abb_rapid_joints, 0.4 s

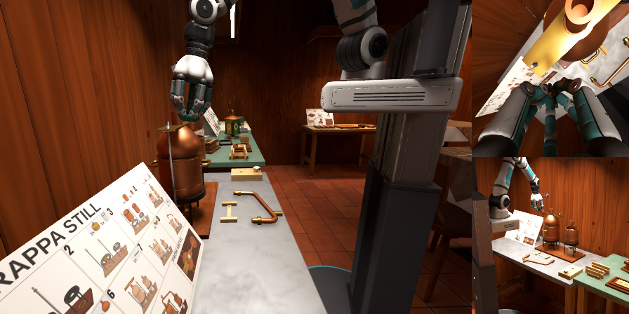R joints -36 24 108 0 35 -154, 510 334 382, 17 13 -98, -97 -16 -19, 11, tips 0 -13 147, 20 -6 146, 10 14 147, -6 8 147, -8 -4 146. Torso joints 842. Base. Camera 189 844 425, 33 -91 -26, -94 -34 -2
MoveAbsJ [-36.4,24.4,108.4,0.0,34.8,-153.7], vmax, fine, tool0;
g_MoveTo 11.2;
Set_thumb [0.0,-13.4,146.6];
Set_index [19.6,-5.8,146.5];
Set_middle [10.3,13.9,146.5];
Set_ring [-5.7,8.4,146.9];
Set_little [-8.1,-3.6,146.2];
Set_torso [842.5];
Set_base [0.0,0.0,0.0];

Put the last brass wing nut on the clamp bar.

MoveAbsJ [-34.8,33.6,85.0,-0.1,60.4,-163.9], vmax, fine, tool0;
g_MoveTo 0.4;
Set_thumb [0.0,0.3,139.2];
Set_index [0.8,-1.5,135.6];
Set_middle [0.1,-2.1,136.3];
Set_ring [4.3,-7.6,134.8];
Set_little [9.5,3.0,134.5];
Set_base [0.0,0.2,0.0];
